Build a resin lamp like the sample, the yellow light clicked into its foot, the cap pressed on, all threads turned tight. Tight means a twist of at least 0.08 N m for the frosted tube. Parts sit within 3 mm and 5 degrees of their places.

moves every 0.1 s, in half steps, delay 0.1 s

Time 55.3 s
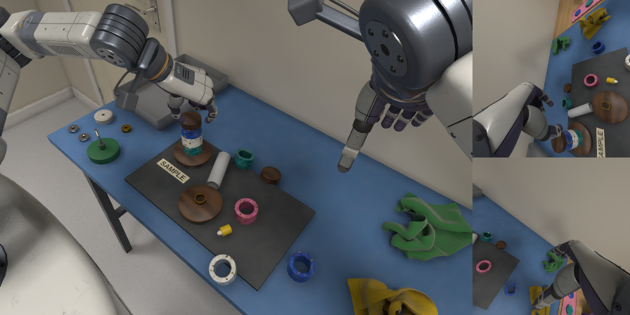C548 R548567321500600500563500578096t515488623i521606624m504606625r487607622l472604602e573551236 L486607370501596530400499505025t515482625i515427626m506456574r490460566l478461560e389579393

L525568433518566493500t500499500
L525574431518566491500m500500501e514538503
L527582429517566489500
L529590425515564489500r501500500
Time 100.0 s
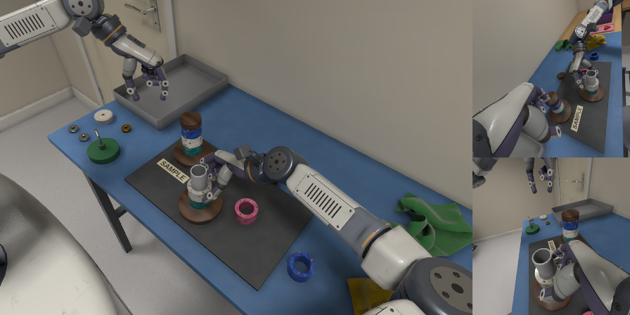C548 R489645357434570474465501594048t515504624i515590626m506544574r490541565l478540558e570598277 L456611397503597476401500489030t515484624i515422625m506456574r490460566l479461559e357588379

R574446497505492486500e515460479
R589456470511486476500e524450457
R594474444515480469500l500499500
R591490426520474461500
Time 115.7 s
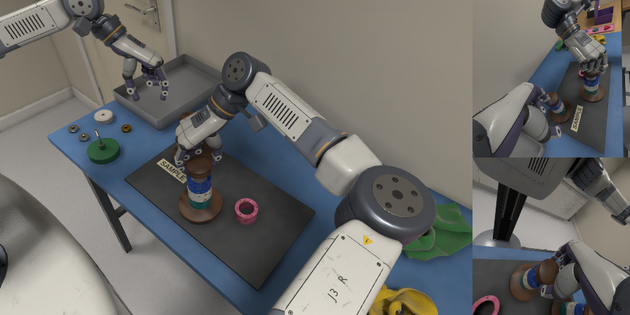C548 R488626356501600498406500465035t515512624i514579625m506545563r490543556l478541551e553582302 L456611397503597476401500489030t515484624i515422625m506456574r490460566l479461559e358588379

R500510500
R500510500
R500510500
R500508500
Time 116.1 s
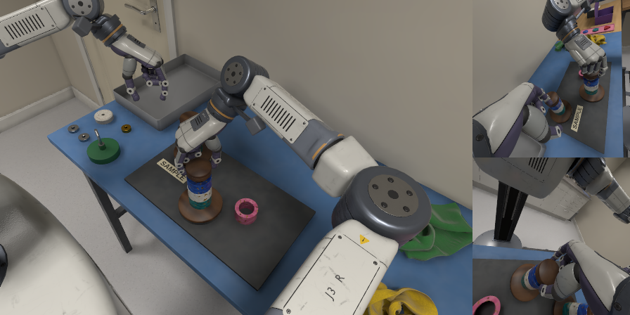C548 R487628356501600497406500465035t515512624i514579625m506545563r490543556l478541551e552583302 L456611397503597476401500489030t515484624i515422625m506456574r490460566l479461559e358588379

R500508500
R500506500
R502504500
hold
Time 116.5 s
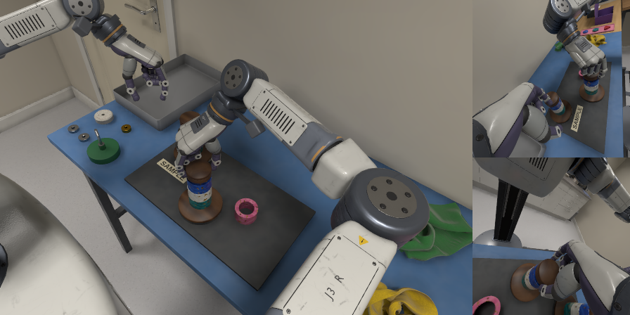C548 R487629356501600497406500465035t515512624i514579625m506545563r490543556l478541551e552584302 L456611397503597476401500489030t515484624i515422625m506456574r490460566l479461559e358588379

Rt500523497i503477496
R500504500
hold
Rt501531493i504470492
R502510500t502538490i505464489
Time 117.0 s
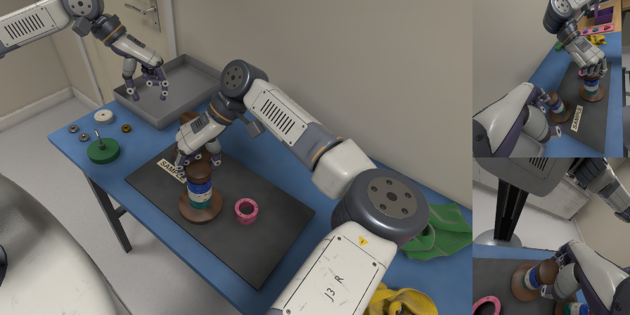C548 R487629356501600498406500465035t514512624i515579625m506545563r490543556l478541551e553584302 L456611397503597476401500489030t515484624i515422625m506456574r490460566l479461559e358588379

R500512500i505463489
R500514500t503539489i504462488
R500516500i504462488
hold
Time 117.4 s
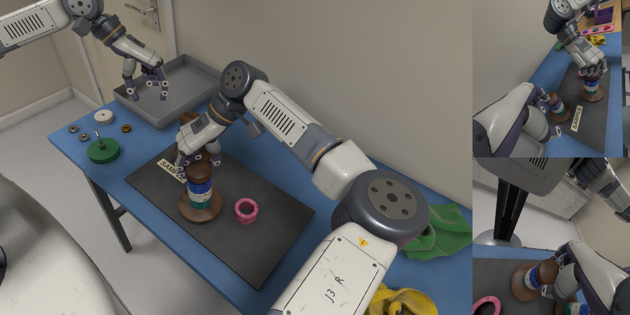C548 R487630356501600498406500465034t514513624i516578625m506545563r490543556l478541551e553585302 L456611397503597476401500489030t515484624i515422625m506456574r490460566l479461559e358588379

hold
R500514500
R500514500
R500514500t505538490
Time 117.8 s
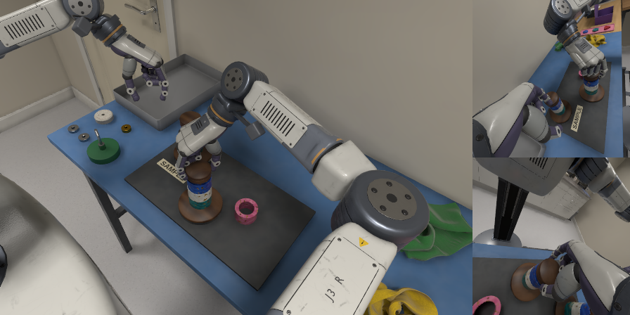C548 R487630356501600498406500465033t514514624i519578626m506545563r490543556l478541551e553585302 L456611397503597476401500489030t515484624i515422625m506456574r490460566l479461559e358588379

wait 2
R500506500t503524496i499476495
R500500500t500504500i499496500
Rt499498500i500502500
Rt500497500i502504500
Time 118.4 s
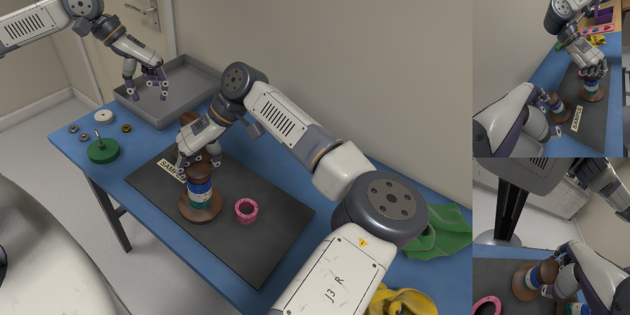C548 R487630356501600498406500465034t514513624i519579626m506545563r490543556l478541551e553585302 L456611397503597476401500489030t515484624i515422625m506456574r490460566l479461559e358588379

Rt500492499i501508500m500500502r500499501l500499501
R500498500t501488500i498514500m500499505r500499502l500499504
R500484500t501491500i496508500m500500506r500498506l500499503
R502470500t501497500m500500506r500499504l501499506
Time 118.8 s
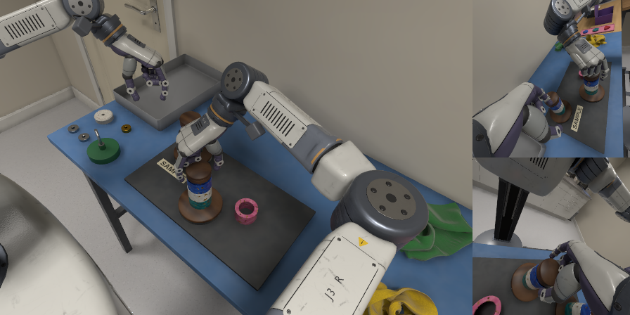C548 R488630356501600497406500465050t514503624i519591626m506544566r490542557l478540553e553585302 L456611397503597476401500489030t515484624i515422625m506456574r490460566l479461559e358588379

R508462504m500500506r500497504l501499504
R516464507t500502500i499499499m500499505r500499505l501499504
R526476511502500500500i499499500e504482494
R531492513504500502500r500501503
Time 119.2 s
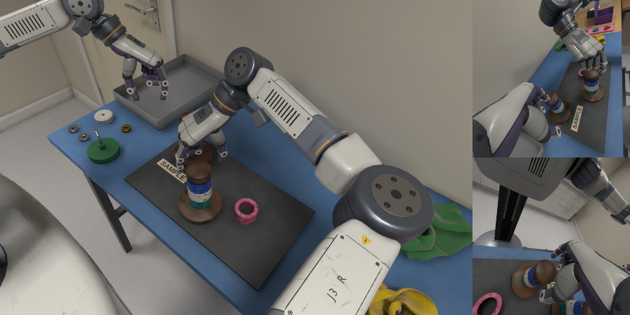C548 R490623357501600498406500465050t515502624i516591625m506544573r490540564l479539559e553582302 L456611397503597476401500489030t515484624i515422625m506456574r490460566l479461559e358588379

R524506509
R512512505r500500501
R504510502
hold
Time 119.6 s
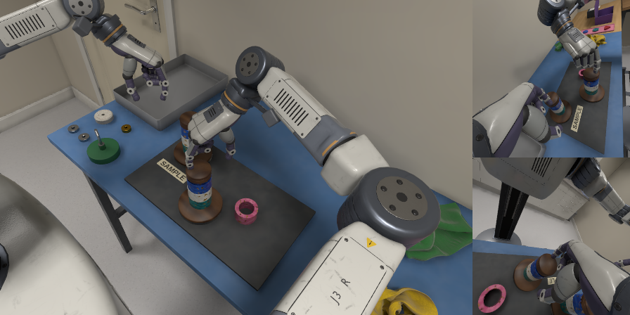C548 R494624359500600499406500465049t515503624i515590626m506543574r490540566l479539559e554582301 L456611397503597476401500489030t515484624i515422625m506456574r490460566l479461559e358588379

hold
hold
R498502510
R495504532
R506504542
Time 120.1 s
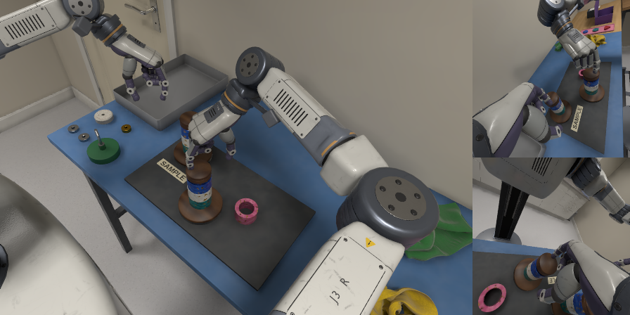C548 R494624360500600499406500465049t515503624i515590626m506543574r490540566l479539559e553582302 L456611397503597476401500489030t515484624i515422625m506456574r490460566l479461559e358588379

R530506537
R550506512
R555506482i500499500
R542506458
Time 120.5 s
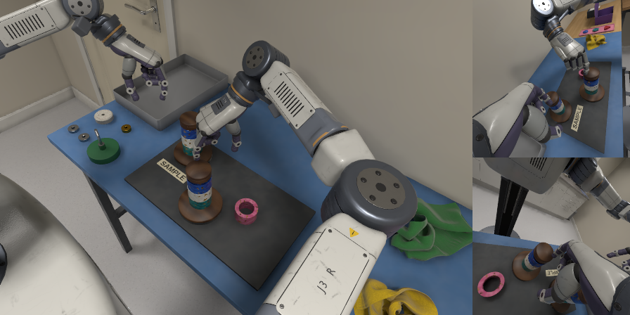C548 R498625366500600499406500465051t515503624i514593625m506543574r490540566l479539559e550583305 L455611397503597476401500489030t515484624i515422625m506456574r490460566l479461559e358588379

R517506441
R484506445i502499500
R458504460i502499500
R444504488
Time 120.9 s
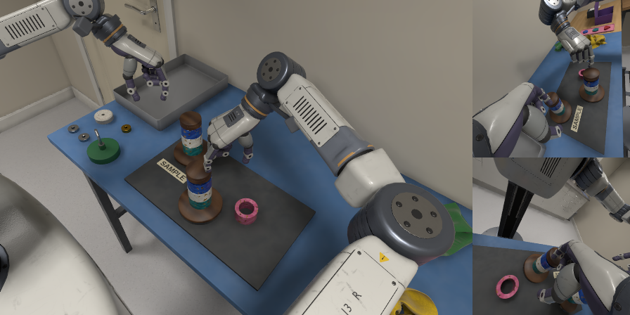C548 R502625357500600500406499465049t515503624i514589625m506543574r490540566l479539559e558585297 L456611397503597476401500489030t515484624i515422625m506456574r490460566l479461559e358588379

R443504516i501502500
R460504540i500502500
R486502553i500502500
R516502551
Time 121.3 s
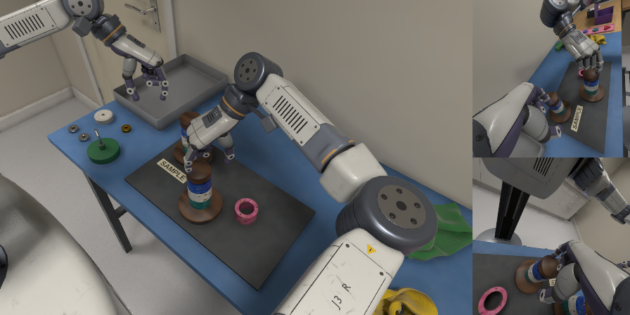C548 R492626358500600499407500464049t515503624i516590625m506543574r490540566l479539559e553585302 L456611397503597476401500489030t515484624i515422625m506456574r490460566l479461559e358588379

R542504536i499500500
R556504512i499498500
R557504482
R542506458i502493501
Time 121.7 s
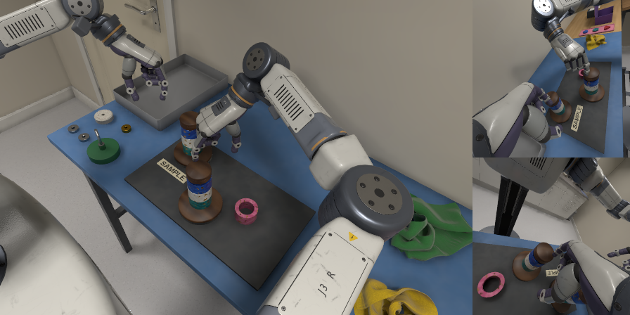C548 R498626366499600499406499465052t515503624i513596624m506543574r490540566l479539559e550586305 L455611397503597476401500489030t515484624i515422625m506456574r490460566l479461559e358588379

R517508441
R484506443i503497501
R458504458i503498501
R445504486
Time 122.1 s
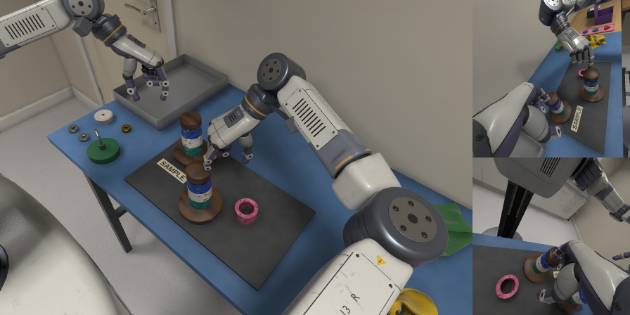C548 R503626357499600500406499465048t515503624i514589625m506543574r490540566l479539559e558588297 L456611397503597476401500489030t515484624i515422625m506456574r490460566l479461559e358588379

R443506516i501502500
R460504538i500502500
R486504553i499502500
R516502551
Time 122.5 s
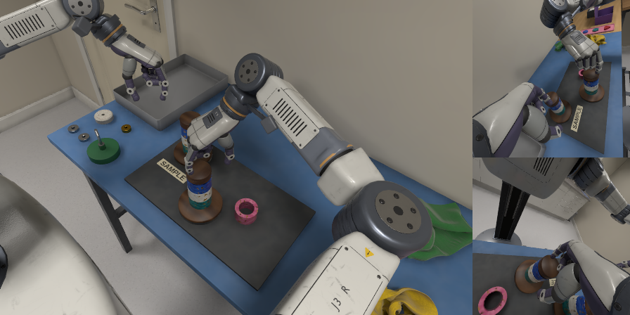C548 R492626358500600499407500464049t515503624i517589626m506543574r490540566l479539559e553588302 L456611397503597476401500489030t515484624i515422625m506456574r490460566l479461559e358588379

R540504538
R554504512i499497500
R557504482
R542504458i502494501
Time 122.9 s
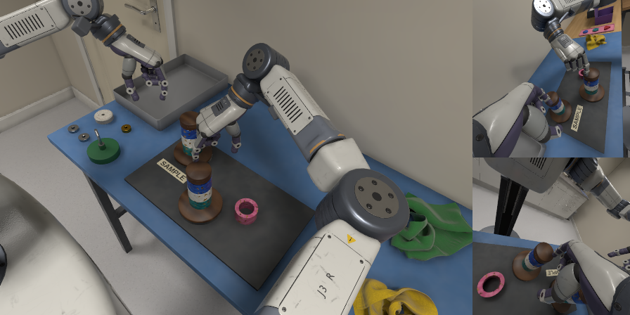C548 R498626366500600499406499465052t515503624i513595625m506543574r490540566l479539559e550588305 L455611397503597476401500489030t515484624i515422625m506456574r490460566l479461559e358588379

R517506441i503495501
R484506443
R458504458i502499500
R445504486
